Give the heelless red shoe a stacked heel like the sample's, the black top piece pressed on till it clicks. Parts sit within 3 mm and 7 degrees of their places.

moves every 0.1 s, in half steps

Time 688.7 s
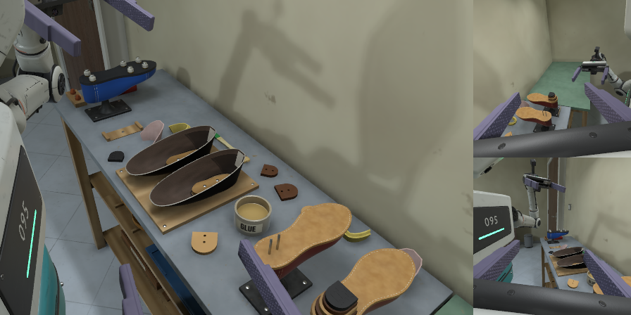C538 R495595322461507592591513538128e483648232 L465557390579529446444497417128e402608450

L500500500500500500460
L511508504500500500460
L527518509500500500460
L548534516501498502500
L566552522504494505500
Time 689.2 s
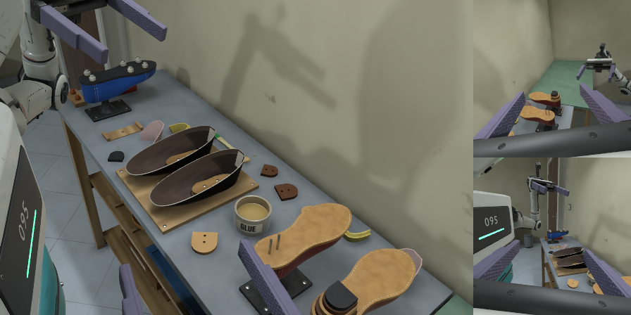C538 R494595322461507592591513538128e483648232 L473563393579530447445497417099e403612449

L577566526506492508468
L578574528507488512500
L575580528510484515500
L571586529512482519500
L565590528513480520500
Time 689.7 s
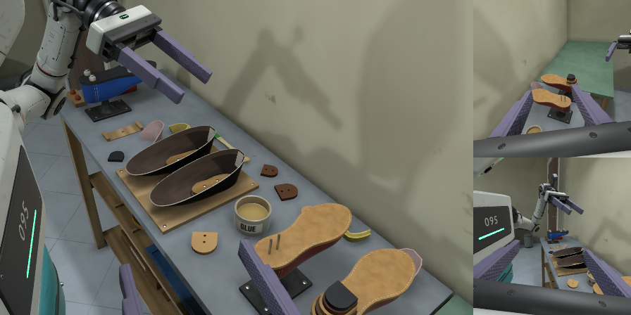C538 R494595322461507592591513538128e483648232 L493584400579546460456497410078e401615448

L560594524513478523500
L553598522511480524500
L545602518510480523500
L535598516509480521500e483440514
L523588510506484518500e490440510
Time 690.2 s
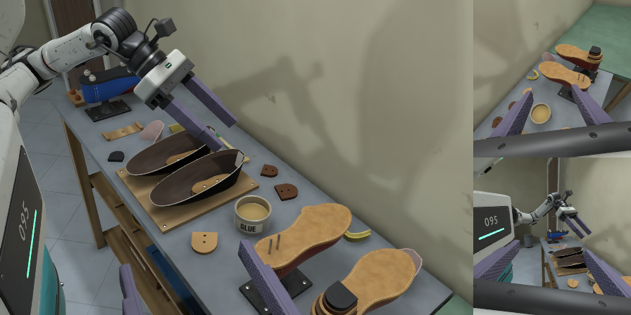C538 R495595322461507592591513538128e483648231 L506611405573565479473498404078e397602451

L515582509505486516500e509478505
L507590505506484518500e531526501
L501604502506482521500
L490610497504480522500
L479610493503480520500
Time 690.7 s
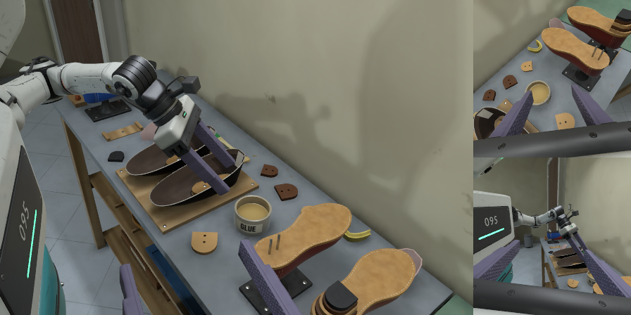C538 R495595322461507592591513538128e483648232 L506639405562578493489499401078e404608450

L469608489503484520500
L462606487502486519500
L459598484502490516500
L458590482501494512500
L469570486501496507500
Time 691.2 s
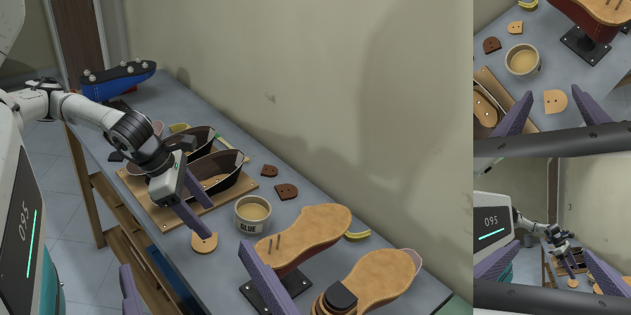C538 R495595322461507592591513538128e483648232 L495666401551586500499500400078e403618447

L484548492
L496526495
L499510498
hold
hold
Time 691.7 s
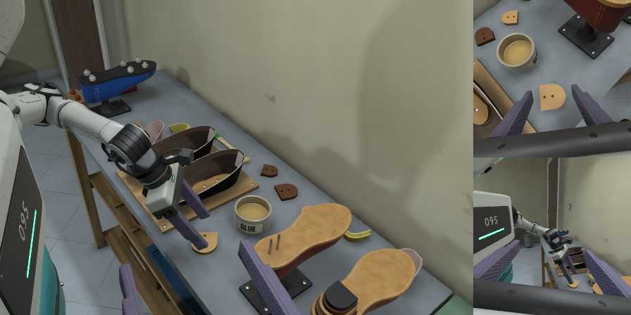C538 R495595322461507592591513538128e483648232 L494671400550587500500500400078e401620446

L504512502
L507526502500502500500
L504536502
L504538502500502500500
L503532500
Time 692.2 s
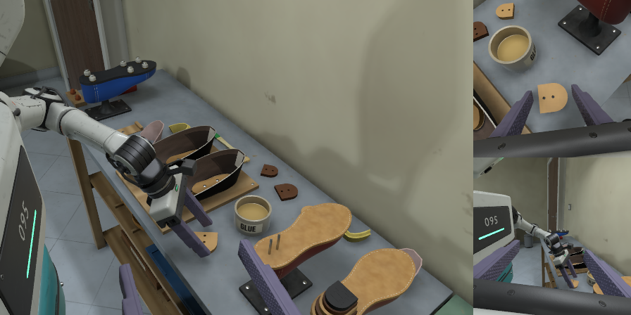C538 R494595322461507592591513538128e483648232 L495678401550587500498500400078e400622444

L500522500
L500512500
hold
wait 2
L500498500500500500460
L500498500500500500460
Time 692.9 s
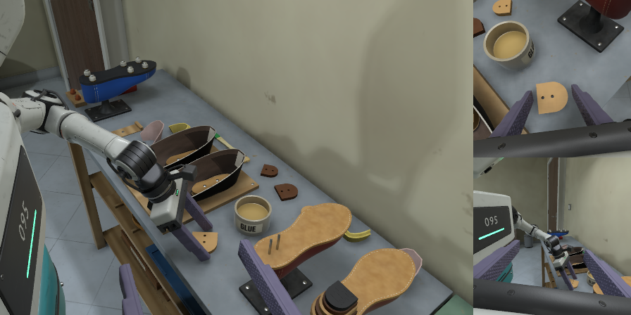C538 R495595322461507592591513538128e483648232 L495681401550587499498500400078e400623444

L501500502500500500460
L501500502500500500460
L500500500500500500490
L500500500500500500490
L498490501500500500490
L497474500
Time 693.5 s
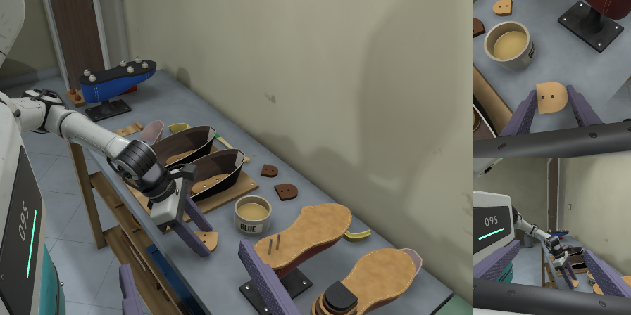C538 R495595322461507592591513538128e483648232 L495680401550587499498500400059e400623444

L500450497499506498500
L505430496500514497500
L509426493499524496500
L513434490498530494500
L515440490498534494500
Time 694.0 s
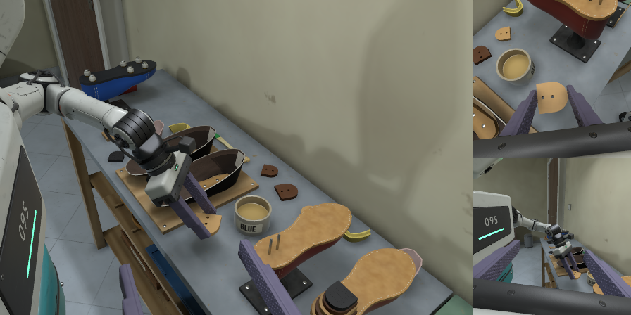C538 R495595322461507592591513538128e483648232 L497663400552585490482500402059e400613448

L515444490498534494500
L515444490498534494500
L517444489499534496500
L517446489498534497500
L517448489499534498500
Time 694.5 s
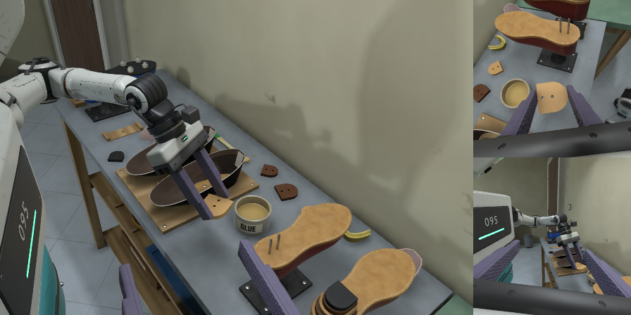C538 R494595322461507592591513538128e483648232 L501649397550583474454500411059e403608450

L517444489499534498500
L519438488499530498500
L518444491499522498500
L515456493499512498500
L510474497
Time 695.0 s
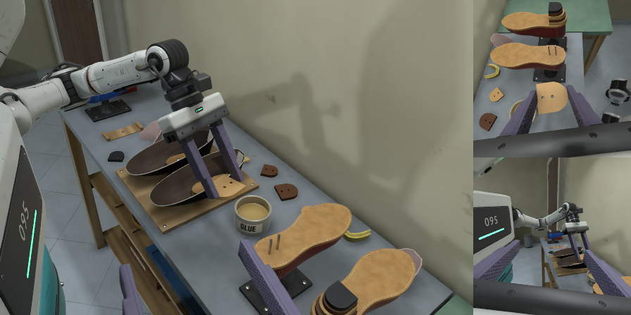C538 R495595322461507592591513538128e483648232 L506633394542581460432500427059e416611449

L504490499
L500498500500500500500
hold
L500500500
B500500495
B500500481
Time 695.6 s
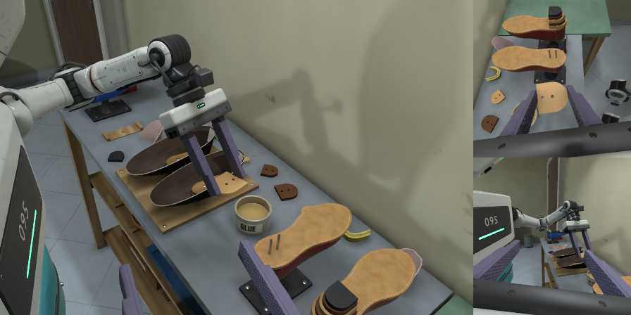C538 R495595322461507592592513538128e483648231 L507631394542581460431500428059e418611449

L502500499 B500500463
R500500497 B500500451
B500500450
B500500460
B500500478
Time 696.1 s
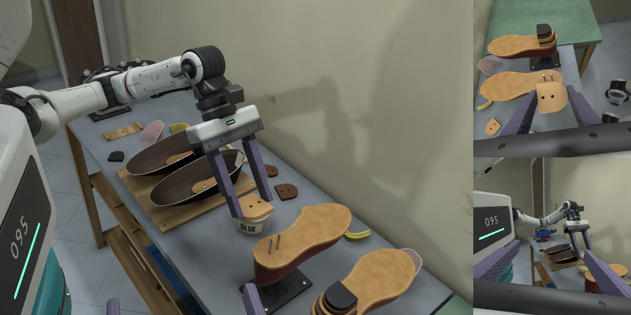C538 R495595309476507597596513523128e469648221 L519631378535581454420500439059e440612447

hold
R500500503 L498500501
L498500501
hold
hold
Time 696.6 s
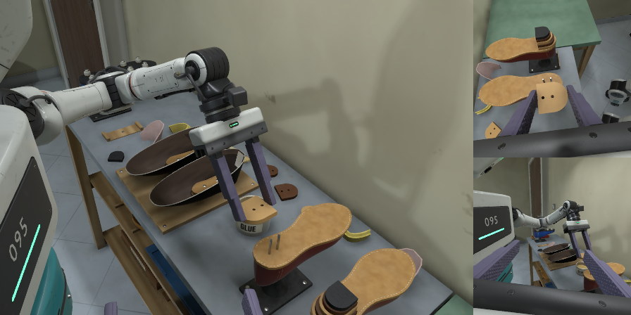C538 R495595308477507597597513522128e468648221 L519631377535581453420500440059e441611447

L500490503505500503500
L498482504511500507500
L502492499511500507500
L507506492508502507500
L505508493
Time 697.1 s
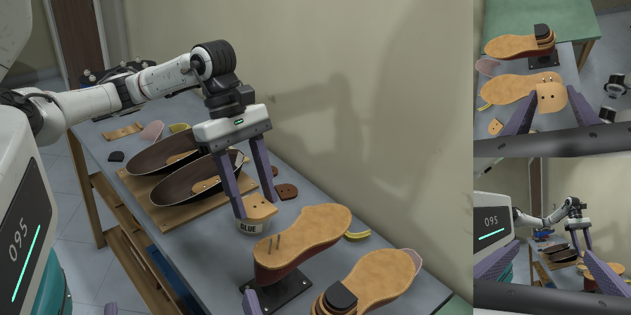C538 R495595308477507597597513522128e468648221 L519629377531585458420500440059e449611444

L502504499501500502500
hold
L500500500
L500500497
L507504489
